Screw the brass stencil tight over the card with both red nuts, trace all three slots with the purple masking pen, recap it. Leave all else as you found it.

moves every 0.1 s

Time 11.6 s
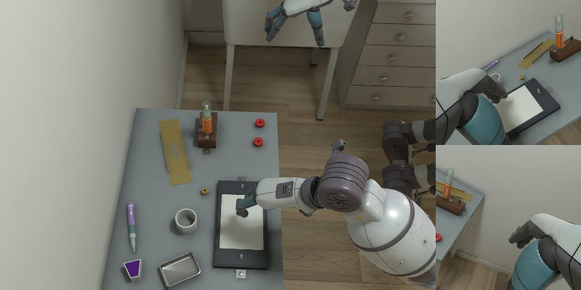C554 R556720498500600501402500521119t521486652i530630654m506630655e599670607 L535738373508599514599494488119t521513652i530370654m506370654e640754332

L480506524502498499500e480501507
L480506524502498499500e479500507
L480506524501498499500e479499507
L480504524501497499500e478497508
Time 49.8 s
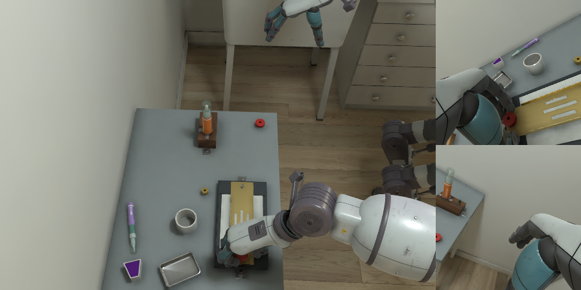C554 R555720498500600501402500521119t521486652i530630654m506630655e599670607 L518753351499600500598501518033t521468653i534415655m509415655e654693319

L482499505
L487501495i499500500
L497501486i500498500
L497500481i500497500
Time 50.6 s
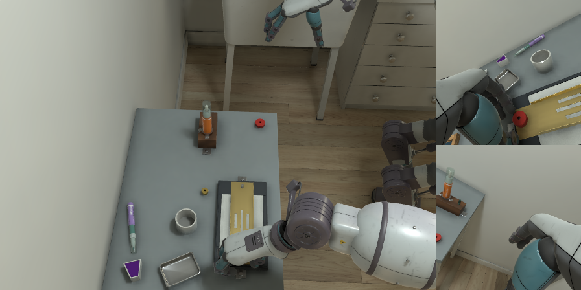C554 R555720498500600500402500520119t521486652i530630654m506630655e599670607 L518754345500600500598500517031t521467653i534416654m509416654e656692318

L503498515t501501500e498503500
L494501520e489505501
L494500520i500508499
L488499513i500508499
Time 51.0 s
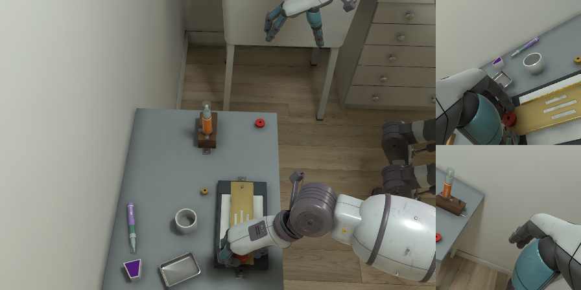C554 R555720498500600501402500521119t521486652i530630654m506630655e599670607 L518754351500600500598500518033t521468653i534414655m509415655e655693319

L482498505i500506500
L487501495i500501500
L496501486i500498500
L497500481
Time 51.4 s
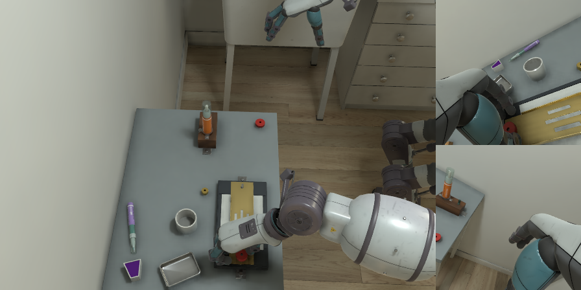C554 R556720498500600500402500521119t521486652i530630654m506630655e599670607 L514753350500600500598500517036t524473654i534418654m509416654e650696319

L495501481t497495499
L510501487t497493499
L528501495t498492499
L521499506t500497500
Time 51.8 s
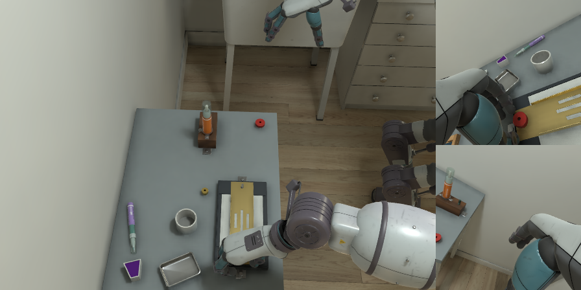C554 R555720497500600500402500520119t521486652i530630654m506630655e599670607 L518754345500600500598500517031t520467653i534416654m509416654e656692318

L503499515t501500500
L494501520t501502500
L494501520i500508499
L488499513i500508499
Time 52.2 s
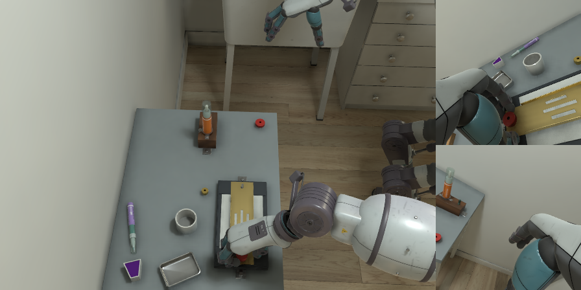C554 R555720498500600501402500521119t521486652i530630654m506630655e599670607 L518754351500600500598500518033t521468653i534414655m509415654e654693319

L482498505
L487500495i499500500
L496501486i500498500
L497500481t499497500
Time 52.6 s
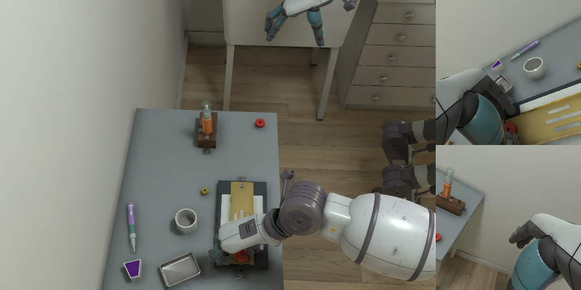C554 R556720498500600500402500521119t521486652i530630654m506630655e599670607 L514753350500600500598500517036t523473654i533417654m509416654e650696319

L495501482t498495500
L510501487t498493499e515494498
L528501495t499492499
L521499506t500497499
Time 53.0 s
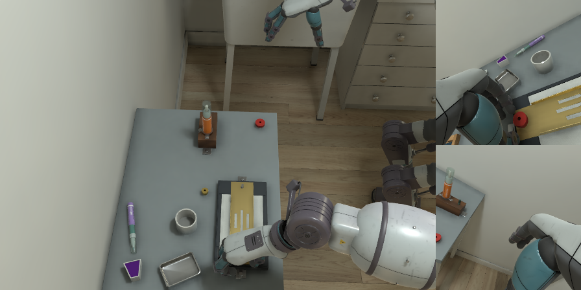C554 R555720498500600500402500520119t521486652i530630654m506630655e599670607 L518754345500600500598500517031t521467653i534416654m509416654e656692318

L503499515t500501500
L494501520
L494501521i500508499
L488499513i499508499
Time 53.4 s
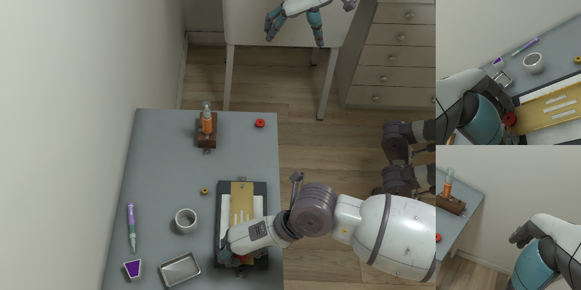C554 R555720498500600500402500521119t521486652i530630654m506630655e599670607 L518753352499600500598501518033t521468653i534416655m509415655e653694319

L482499505i499505499
L487500495i499500500
L498501486i500498500
L506500480t500497500
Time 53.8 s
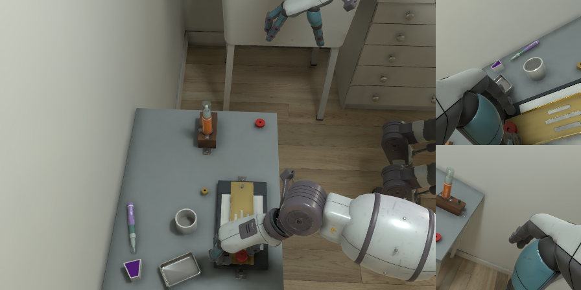C554 R556720498500600500402500521119t521486652i530630654m506630655e599670607 L514753350500600500598500517035t523472654i533417654m509416654e651696319

L509500480
L506500488t499496499
Lt499499500
hold
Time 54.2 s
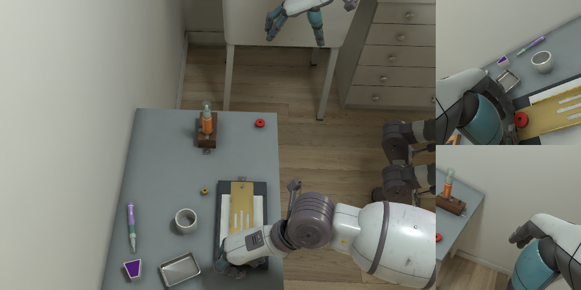C554 R556720498500600500402500521119t521486652i530630654m506630655e599670607 L517753345499600500598501517031t521467653i533416654m509416654e654693319

Lt500501500
L502500499
L510500499
L516500501
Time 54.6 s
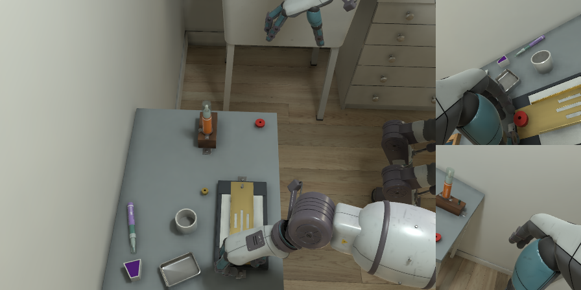C554 R556720498500600500402500521119t521486652i530630654m506630655e599670607 L518753345500600500598500517032t521468653i533416654m509416654e656692319

L509500508
L497500515
L493501520i501505500
L495501521i501507499
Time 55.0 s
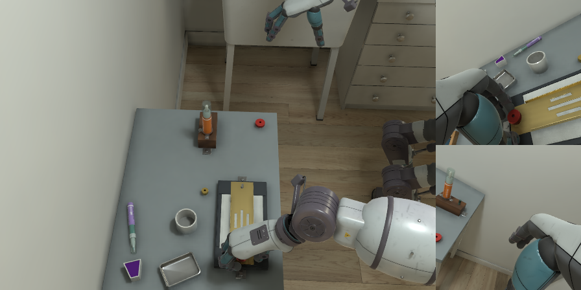C554 R556720497500600501402500520119t521486652i530630654m506630655e599670607 L519754349499600500598501518035t521468653i534411655m509416654e655692319

L489499513i500507499
L481498505i500505499
L487500495i500501500
L497501487i500498500
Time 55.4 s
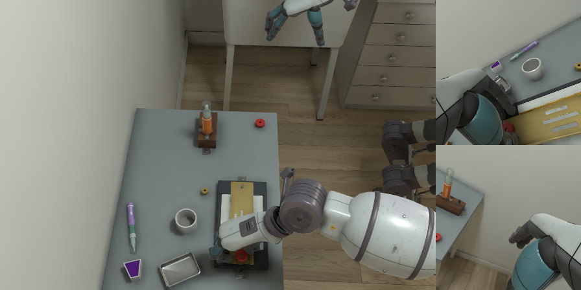C554 R556720498500600500402500521119t521486652i530630654m506630655e599670607 L514753352500600500598500517034t522471653i534418654m509416654e650696319

L497500482
L495500481t498495499
L510501487t498493499e515494498
L527501495t499492499
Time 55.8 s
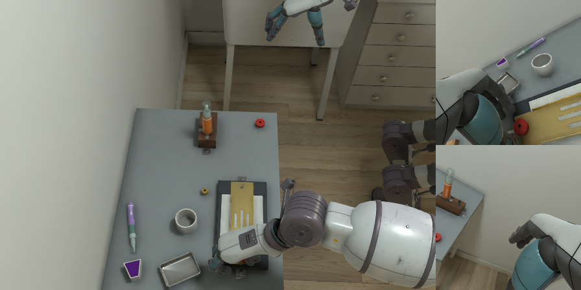C554 R556720498500600500402500521119t521486652i530630654m506630655e599670607 L515754345500600500598500517033t521469653i534416654m509416654e652695319

L521499506t500497500
L504498514t500501500
L494501520
L494501521i500508499
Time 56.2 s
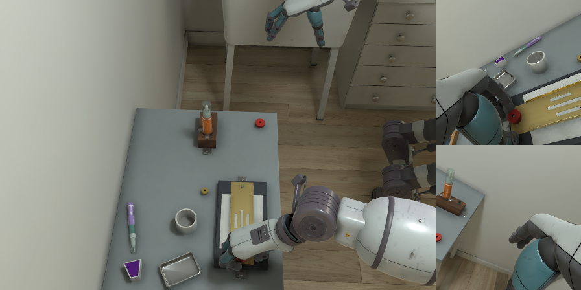C554 R556720498500600501402500521119t521486652i530630654m506630655e599670607 L519753349499600500598501518034t521468653i534411655m509416654e655693318

L488499513i500508499
L482499505
L487500495i499500500
L496501487i500498500
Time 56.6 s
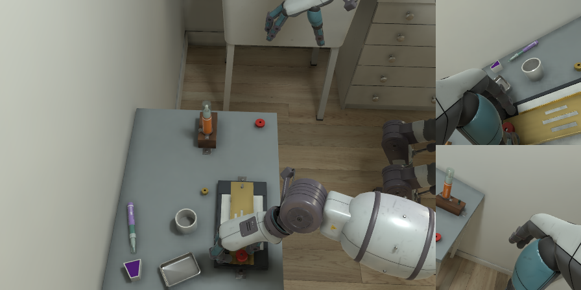C554 R556720498500600500402500521119t521486652i530630654m506630655e599670607 L514753352500600500598500517034t522471653i534418654m509416654e650696319

L497500481
L496500481t498495499
L511501487t498492499
L527502495t499492499
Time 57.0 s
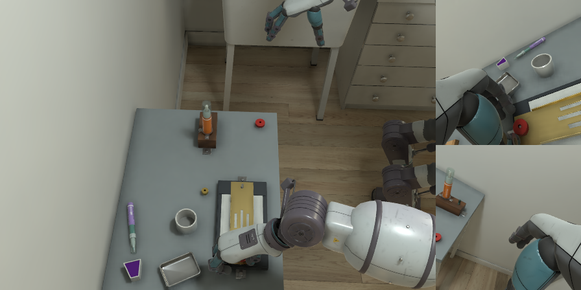C554 R556720498500600500402500521119t521486652i530630654m506630655e599670607 L515754345500600500598500517033t521469653i534416654m509416654e653694319

L521499506t500497500
L503498514t500501500
L494501520
L494501521i500508499
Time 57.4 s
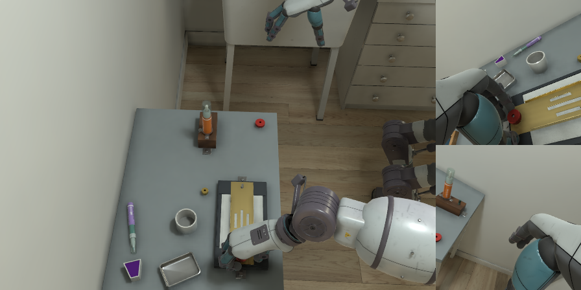C554 R556720498500600501402500521119t521486652i530630654m506630655e599670607 L519754349499600500598501518034t521467653i534411655m509416654e655692319

L488499513i499508499
L482498505
L487500495i500500501
L496501486i500498500
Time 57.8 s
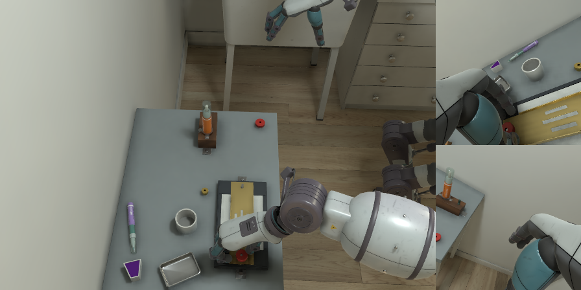C554 R556720498500600500402500521119t521486652i530630654m506630655e599670607 L514753352500600500598500517034t522471653i533418654m509416654e650696319

L497500481t500497500
L495500481i500499500
L510501487t498493499e515494498
L528502495t499492499
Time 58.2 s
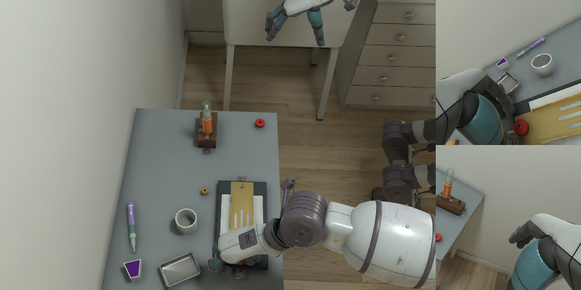C554 R556720498500600500402500521119t521486652i530630654m506630655e599670607 L515754345500600500598500517034t521470653i533416655m509416654e652694319

L521499506t500497500
L503498515t500501500
L494501520
L494501520i500508498
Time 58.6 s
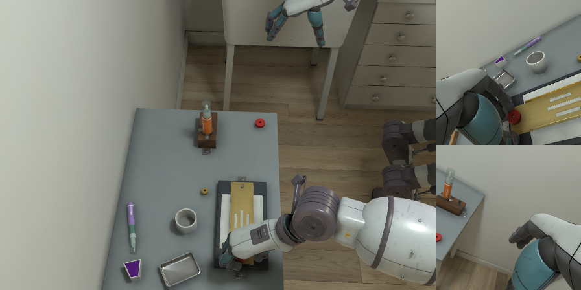C554 R556720498500600501402500521119t521486652i530630654m506630655e599670607 L519753349499600500598501518034t521468653i534411656m509416654e655693318

L488499513i500508498
L482499505i500505499
L487501495i501500500
L498501486i500498501
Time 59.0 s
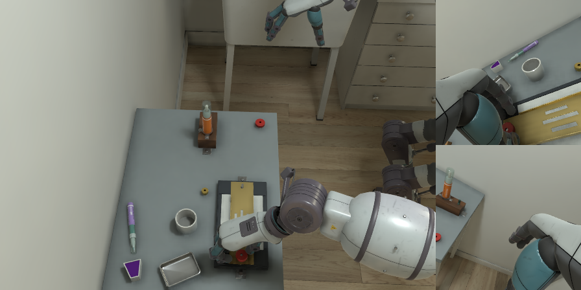C554 R556720498500600500402500521119t521486652i530630654m506630655e599670607 L514753352500600500598500517034t522471653i534418654m509416654e650696319

L506500481t500497500
L509500480t498495499
L506500487t499496500
Lt500499500
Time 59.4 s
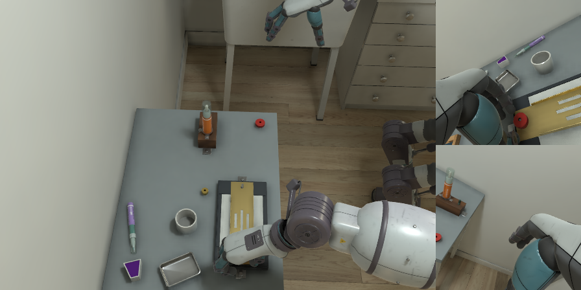C554 R556720498500600500402500520119t521486652i530630654m506630655e599670607 L517753345499600500598500517032t521468653i534416655m509416654e654693319

hold
Lt500501500
L502500500
L510500500
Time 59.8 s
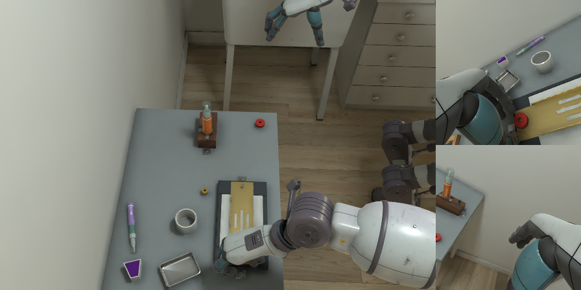C554 R556720498500600500402500521119t521486652i530630654m506630655e599670607 L517753345500600500598500517032t521468653i534416655m509416654e654693319

L516501501
L509500507
L497500515
L493501520i500505499
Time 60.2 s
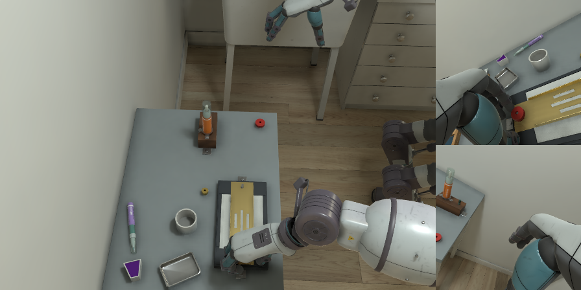C554 R556719498500600500402500520119t521486652i530630654m506630655e599670607 L520753347499600500598501518035t521468653i533410656m509416654e657691318

L495501521i500507498
L489499513i500507498
L482499505i500505499
L487500495i500501500
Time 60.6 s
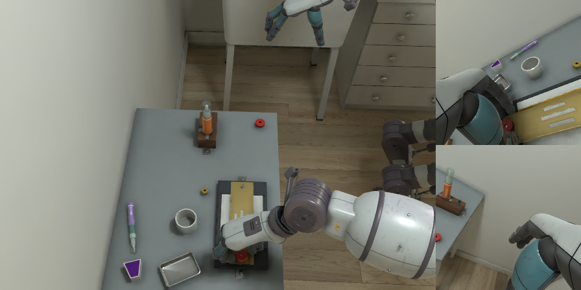C554 R556719498500600500402500521119t521486652i530630654m506630655e599670607 L515753352500600500598500517031t521468653i534418654m509416654e650695319

L496501487i500498501
L497500481
L495500481t497495499
L511501487t497492499
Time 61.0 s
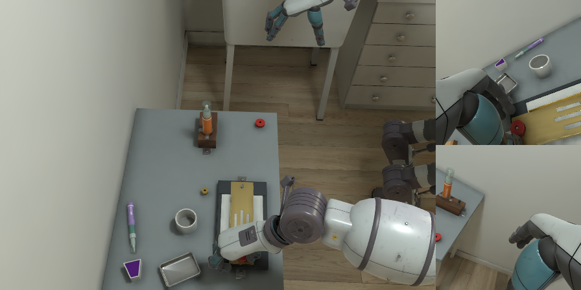C554 R556719498500600500402500521119t521486652i530630654m506630655e599670607 L513753346500600500598500517037t522473654i534416655m509416654e650695319

L528502496t499492499e528482498
L521499506t500497500e517490499
L503498514t501501500
L494500519i500505499
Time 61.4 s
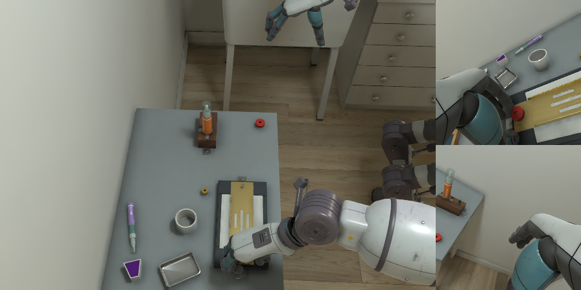C554 R556719498500600500402499521119t521486652i530630654m506630655e599670607 L520753347499600500598501518034t521467653i533409656m509416654e657691318

L494500521i500508498
L488499514i500508498
L481499505i500505499
L487500494i500500501
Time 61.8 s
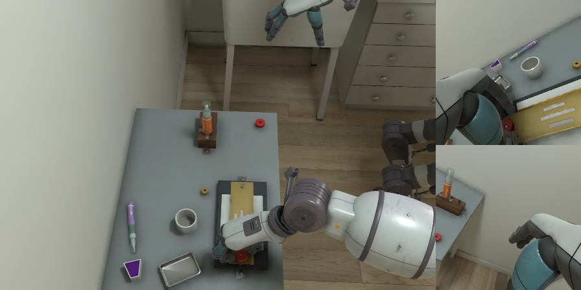C554 R556719498500600500402500521119t521486652i530630654m506630655e599670607 L515753353500600500598500517031t521468653i534418654m509416654e650696319

L497501486i500498501
L497500481
L495500482t497495499
L510501487t497493499
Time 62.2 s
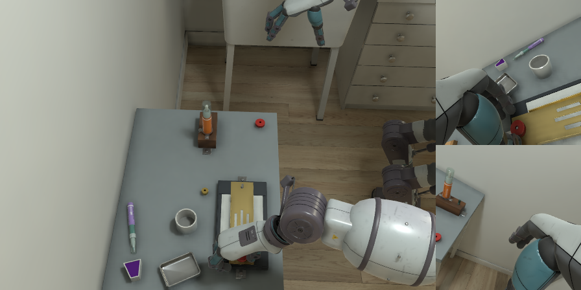C554 R556719498500600500402500521119t521486652i530630654m506630655e599670607 L513753346500600500598500517037t522473654i534416655m509416654e650696319

L527502495t499492499
L521499506t500497500
L504498515t501500500
L494500520t501502500
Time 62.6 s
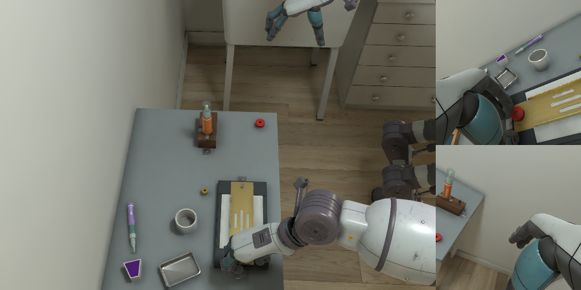C554 R556719498500600500402500521119t521486652i530630654m506630655e599670607 L520753347499600500598501518034t521467653i534409656m509416654e657691319

L494501520i500508498
L488500513i500508498
L482498505i500505499
L487500495i500501500
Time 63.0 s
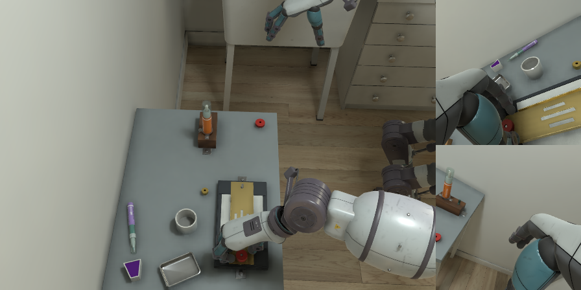C554 R556719498500600500402500521119t521486652i530630654m506630655e599670607 L515753353500600500598501517031t521468653i534418654m509416654e650695319

L496501486i500498501
L497500482
L495501481t497495499
L510502487t497493499i500499500e515494498
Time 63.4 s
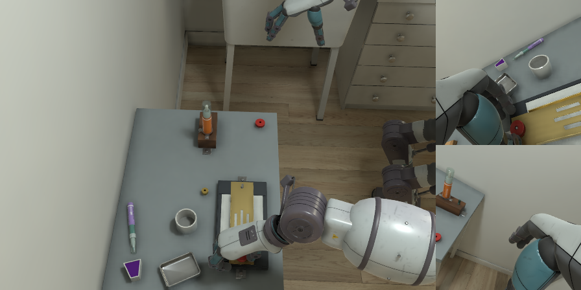C554 R556719498500600500402500521119t521486652i530630654m506630655e599670607 L513753346500600500598500517037t522473654i534416655m509416654e650695319

L527502495t498492499
L521498506t500497500
L504498514t501500500
L494500520t501502500
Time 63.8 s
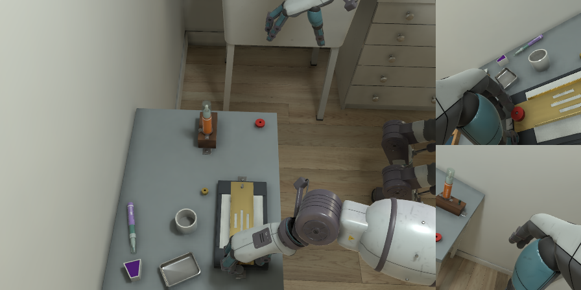C554 R556719498500600500402500520119t521486652i530630654m506630655e599670607 L520753347499600500598501518034t521467653i534409656m509416654e657691318

L493501521i500508498
L488500513i500508498
L482499505i500505499
L487500495i500500501
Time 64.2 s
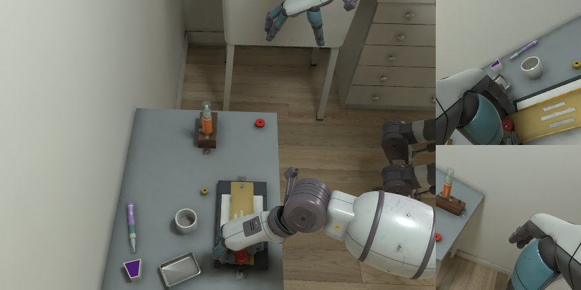C554 R556719498500600500402500521119t521486652i530630654m506630655e599670607 L515753353500600500598500517031t521468653i534418654m509416654e650696319

L498501486i500498501
L506499480
L509499480t497495500
L506500487
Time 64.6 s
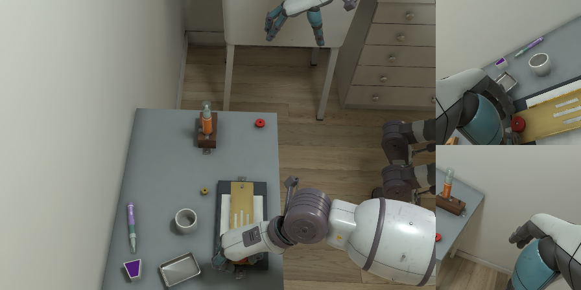C554 R556720498500600500402500521119t521486652i530630654m506630655e599670607 L516753346500600500598500517033t521469653i534416655m509416654e653693319

Lt500499500
hold
hold
L500501512500492499500
